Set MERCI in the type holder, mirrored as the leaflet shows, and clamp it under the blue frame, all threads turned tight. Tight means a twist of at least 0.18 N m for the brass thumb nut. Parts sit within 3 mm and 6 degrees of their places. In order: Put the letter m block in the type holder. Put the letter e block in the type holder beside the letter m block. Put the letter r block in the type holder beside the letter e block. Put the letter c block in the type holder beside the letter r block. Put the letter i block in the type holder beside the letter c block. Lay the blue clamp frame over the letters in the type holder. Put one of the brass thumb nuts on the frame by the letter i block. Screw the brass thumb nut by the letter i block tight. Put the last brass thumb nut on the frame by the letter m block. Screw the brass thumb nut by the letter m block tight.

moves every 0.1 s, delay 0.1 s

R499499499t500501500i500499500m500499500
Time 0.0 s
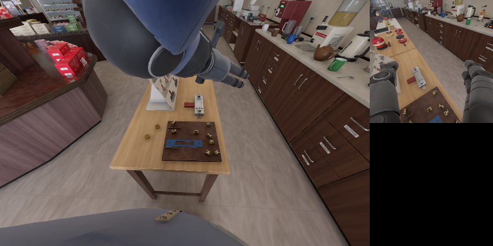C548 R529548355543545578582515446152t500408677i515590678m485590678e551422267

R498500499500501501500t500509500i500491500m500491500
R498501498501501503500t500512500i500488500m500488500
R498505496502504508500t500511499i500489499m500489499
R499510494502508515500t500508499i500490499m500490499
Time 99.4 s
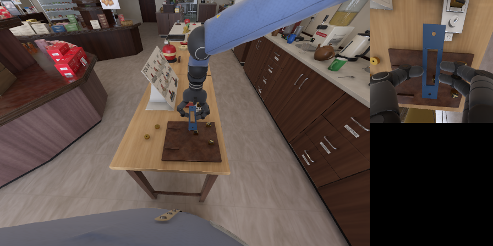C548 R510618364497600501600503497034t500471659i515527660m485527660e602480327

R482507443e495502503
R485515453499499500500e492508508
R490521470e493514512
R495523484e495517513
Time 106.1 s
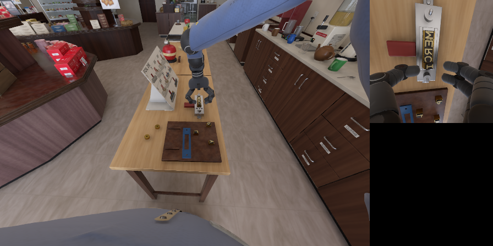C548 R525622404517599499598483494048t500464659i515534661m485534661e580485336

R499504500
R500504499
R500504499
R500504499
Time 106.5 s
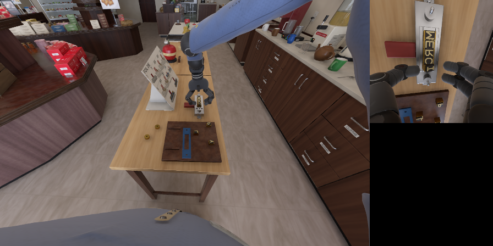C548 R525625404517599499598483494048t500464659i515534661m485534661e580486337

R500504499e496503502
R500503499e496503502
R500501499
R501500499
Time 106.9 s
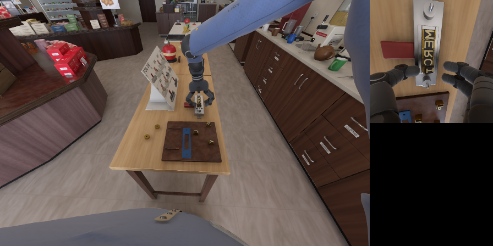C548 R526627404517598499598483494048t500464659i515534661m485534661e579487337

R501499499
R501499499
hold
R500499499
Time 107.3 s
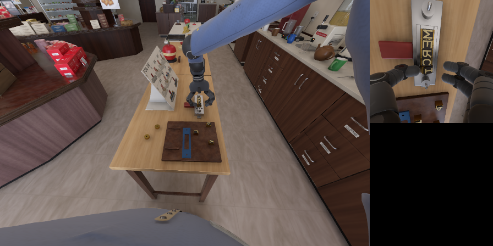C548 R527627404517599499598483494048t500464659i515534661m485534661e580487337

hold
hold
R498499500
R496498500
R495498499
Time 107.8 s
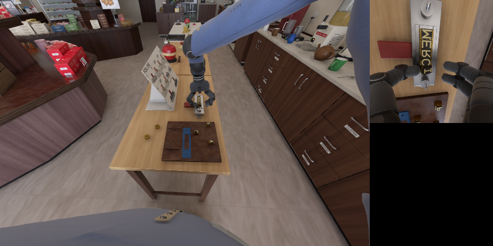C548 R527627404517599499598483494048t500464659i515534661m485534661e580487337

R495498499
hold
hold
R499499500
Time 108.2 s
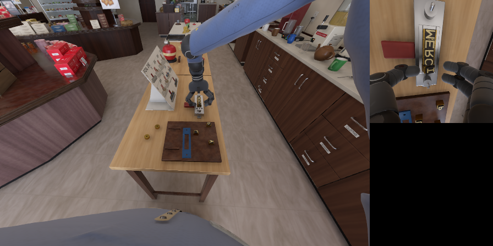C548 R526627404517599499598483494048t500464659i515534661m485534661e579487337

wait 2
R501499499
R502498499499500499500
R502498500
R501499500
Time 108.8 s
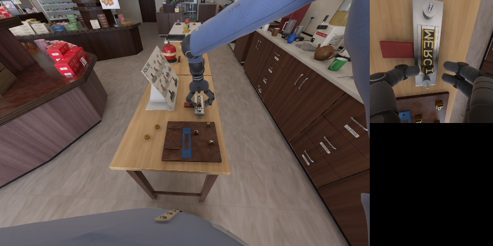C548 R526627404518598499598482494048t500464659i515534661m485534661e579487337

R502499499
hold
R500499499
R500499499
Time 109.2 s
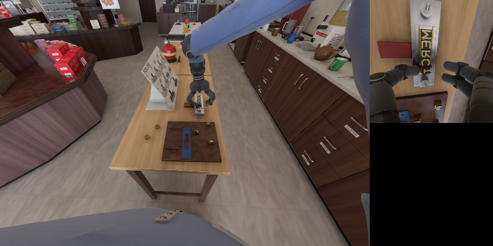C548 R527627404518598498598482494048t500464659i515534661m485534661e579487337

hold
R499499500
R497499500
R495499499
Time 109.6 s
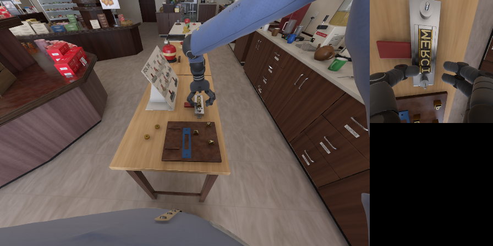C548 R528627404518598499598482494048t500464659i515534661m485534661e579487337

R494498499
R495498500
R497498500
hold
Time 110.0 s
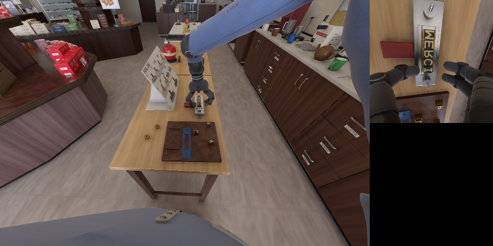C548 R526627405518598499598482494048t500464659i515534661m485534661e578487337

hold
R499494499t500499502i500502502m500502502
R499487499
R498479497
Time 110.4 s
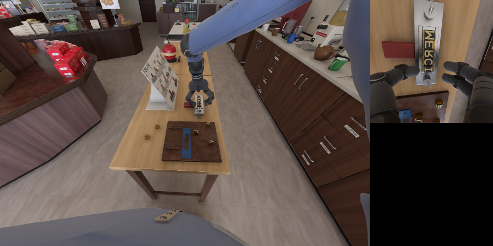C548 R526626404518598498598482494049t500463659i515535661m485535661e578486337

R497475493500500501500
R493481480500499502500
R487491466500499502500
R482497451500499503500
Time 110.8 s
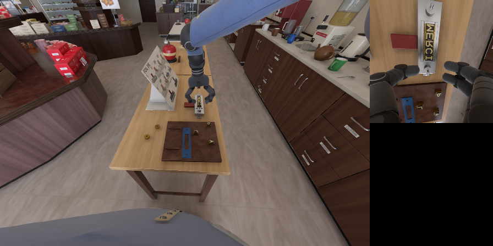C548 R524617398516599499599484495051t500463661i515536662m485536663e581481333

R478498440500499505500e523494490
R477499435500499505500e522495491
R477500434499499505500e519498494
R476502434499500505500e517502496
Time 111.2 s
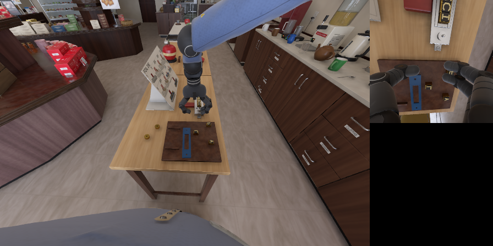C548 R514617372510600501599491497051t500463661i515536662m485536663e590477329

R477506436499500505500e513506499
R479513441499499505500e509511504
R482518450498499505500e504513508
R487516467e501514509
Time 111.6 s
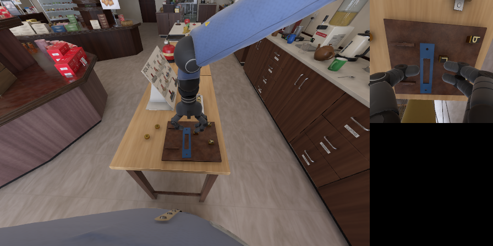C548 R505621346502600501600498498051t500463661i515536662m485536663e594478328

R493510483
R497504493499500501500
hold
hold
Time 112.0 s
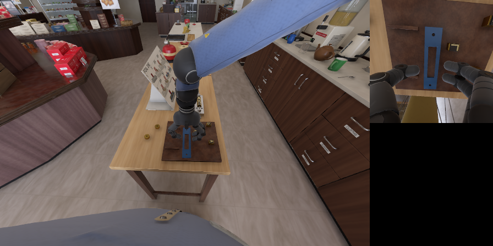C548 R503625339500600500600500498051t500463661i515536662m485536663e594481330

R499500499
hold
hold
R498503500
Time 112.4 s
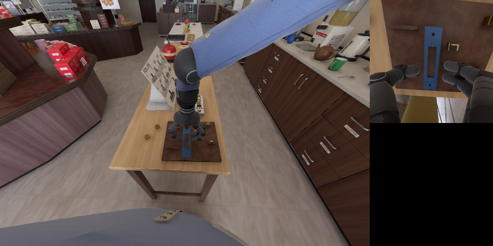C548 R503625339500600500600500498051t500463661i515536662m485536663e594481331

R498507500
R498511500
R499513500
R499513499501499500500
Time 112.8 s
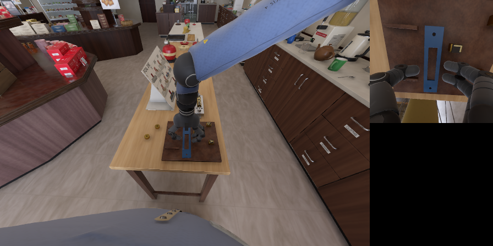C548 R502629339500600500600500498051t500463661i515536662m485536663e594484332

R498511499
R499507499
R499504500
R499502500
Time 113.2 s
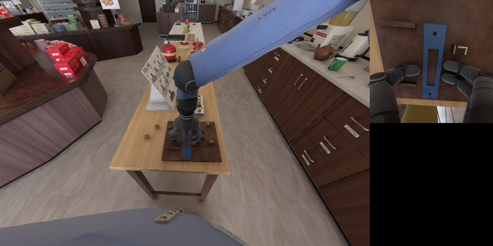C548 R502634339500600500600500499051t500463661i515536662m485536662e593487335

hold
hold
Rt500506498i500495498m500495498
hold
hold
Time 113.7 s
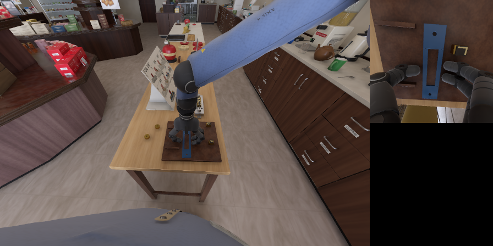C548 R502634340500600500600500498046t500466660i515534661m485534661e592488335

Ri500494499m500495499
Rt500508500i500495500m500495500
Rt500507500i500495500m500495500
Rt500504500i500501500m500495500
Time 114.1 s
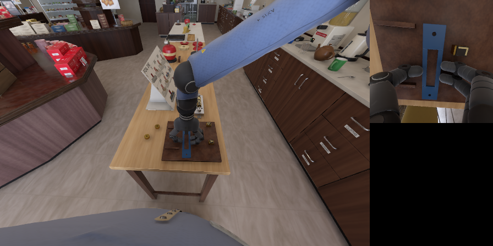C548 R502634339500600500600500499035t500471659i515529660m485529660e592488335

Rt500500498i500498499m500498499
R499500499t500501498i500497499m500498499
Rt500502498m500497499
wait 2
Rt500501499i500499500m500499500
Rt500500499i500501500m500501500
Rt500498500i500502500m500502500
Rt500497500i500503500m500503500
Rt500495500i500504500m500504500
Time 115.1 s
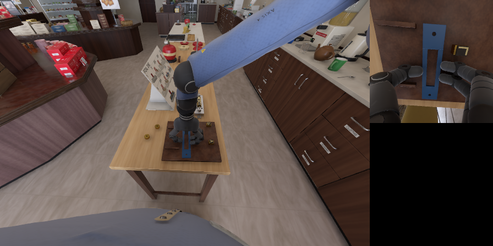C548 R502634339500600500600500499035t500471658i515528660m485528660e592488335

Rt500493503i500507503m500507503
hold
hold
Rt500498501i500503502m500504502
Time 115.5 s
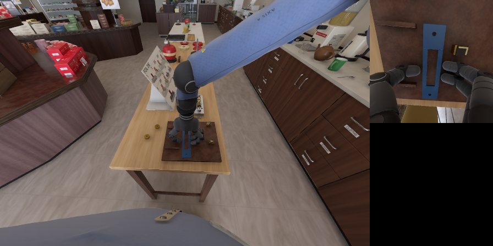C548 R502634339500600500600500499047t500464660i515534661m485533661e592488335

Ri500503501
Rt500498500i500504501m500504501
hold
R500500499m500504501
R500498499i500503502
R499496500i500503502m500503502
R499494500t500501500m500501501
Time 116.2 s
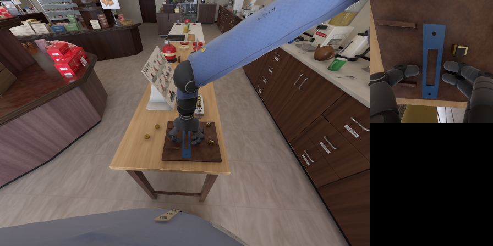C548 R502633339500600500600500499053t500462661i515537663m485537663e593487335

R499493499i500499499m500499499
R499493499i500498499m500498499e500495497
Rm500498499
hold
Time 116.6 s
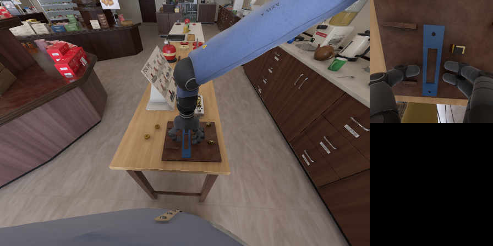C548 R502631339500600501600500499052t500463661i515537663m485538663e593485333

R499499499
hold
hold
R498501499
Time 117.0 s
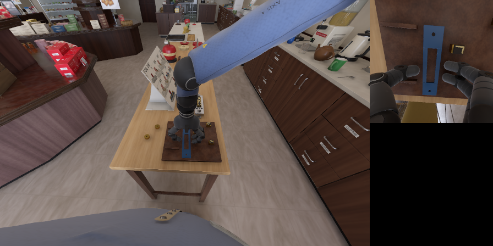C548 R502631339500600500600500499052t500463661i515537663m485537662e593485333

R498504499499500500500
R498507499
R499507500
R499504500
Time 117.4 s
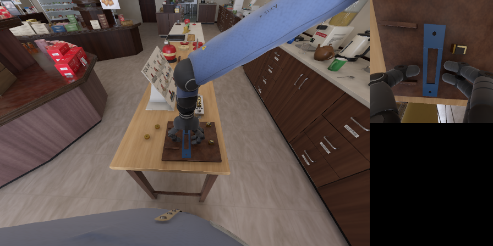C548 R502633339500600499600500499052t500463661i515537663m485537662e593487334

hold
hold
Rt500504498i500495498m500494498
hold
Ri500495498
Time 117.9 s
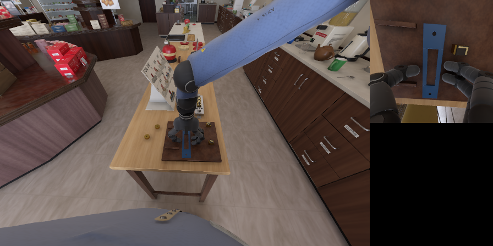C548 R502634339500600500600500498049t500464660i515536662m485535662e592488335

R499499499t500502499i500496499m500495499
Rt500501500i500495500m500495500
Rt500505500i500495500m500495500
Rt500506500i500495500m500499500
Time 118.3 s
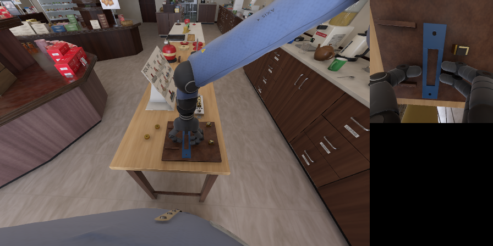C548 R502634339500600499600500499040t500467658i515530660m485529660e592488335

Ri500495500m500501500
Rt500500499i500499499m500498499
Rt500503498i500496498m500495498
Rt500507497i500493497m500492498
Rt500508497i500492497m500492497
Rt500509496m500491497
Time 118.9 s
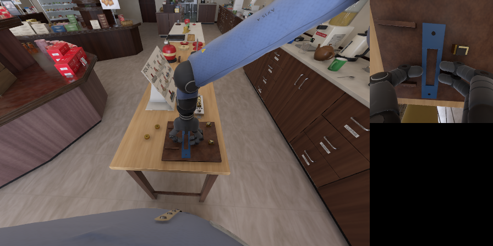C548 R502634339500600499600500499034t500470658i515526660m485526660e592488335

Rt500510496i500491497
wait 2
R499496500
R499489500
R499475503
R501463508e508476483
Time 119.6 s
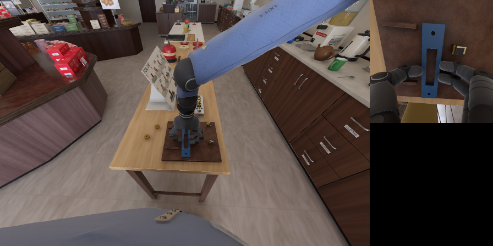C548 R502631339500600499600500499034t500470659i515526660m485526660e593487334

R506461522500501499500
R510467537
R514481551500501500500
R516493559e507504500
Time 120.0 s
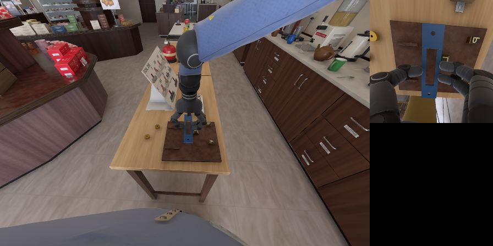C548 R505617349500600500600500498034t500470659i515526660m485526660e597477327

R517498562500501500500e501506503
R517498561e497507506
R517498561e494509508
R517498562501501500500e491510510
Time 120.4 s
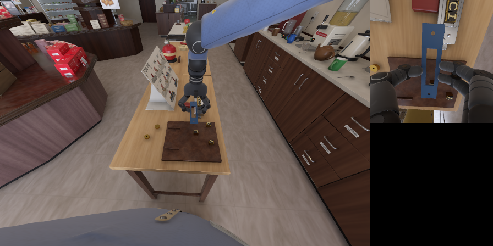C548 R514615379500600498600500497034t500470659i515526660m485526660e598480328

R517500561e488512511
R516502558e485513513
R513507548502501499500e486515513
R509509536e488515512
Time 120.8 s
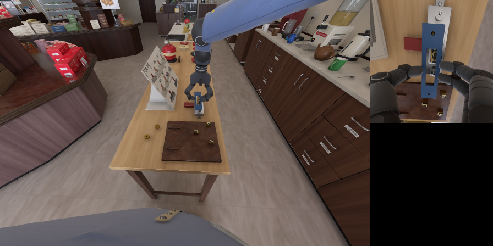C548 R522616406499600498600501495034t500470659i515526660m485526660e593484332

R504509519e493512509
R501506507e497508505
Re499504502
R499500499501500500500
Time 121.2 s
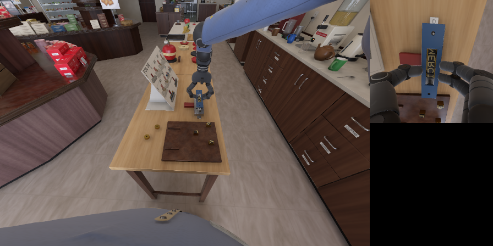C548 R525620413500600499600500495034t500470659i515526660m485526660e590488335

hold
hold
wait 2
R499500500500500501500
R499501500
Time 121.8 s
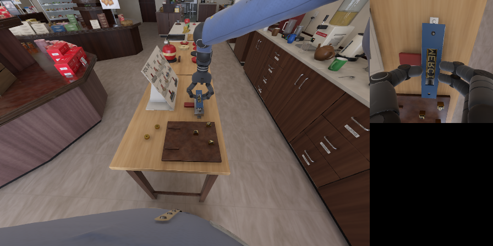C548 R525620413500600500600500495034t500470659i515526660m485526660e590488335

R499502499
R499502499
R499501499
R499501499
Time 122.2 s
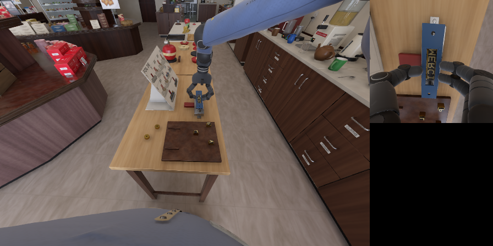C548 R525622413499600500600501495034t500470659i515526660m485526660e591490336

R499502499
R499503500
R499504500
R499504499
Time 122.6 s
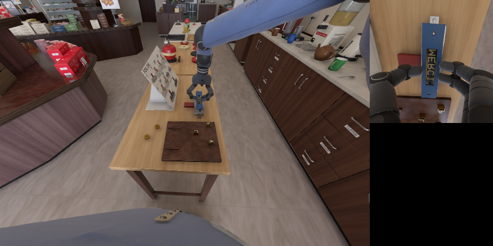C548 R525623414499600500600501495034t500470659i515526660m485526660e591491336

R499503499
R499503500
R499502500
R499501499
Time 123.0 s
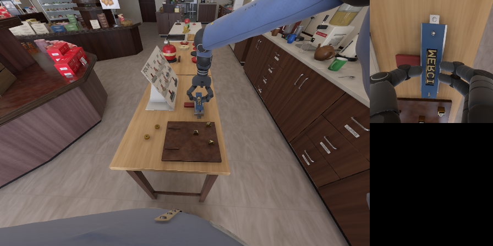C548 R525625414499600499600501495034t500470659i515526660m485526660e591492337

R499501499
hold
R499498499
hold
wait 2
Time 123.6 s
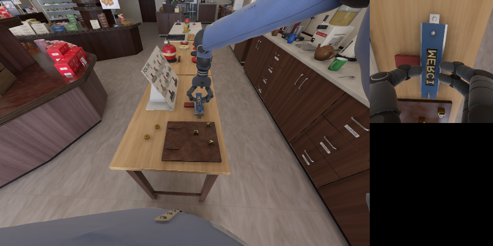C548 R525626414499600499600501495034t500470659i515526660m485526660e591492337

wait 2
R499499500t500507496i500495498m500495498
Rt500502499i500498499m500498499
Rt500499500i500501500m500501500
Rt500497500i500503500m500503500
Rt500496500i500504500m500504500
Rt500494500i500508500m500508500
hold
Rt500498500
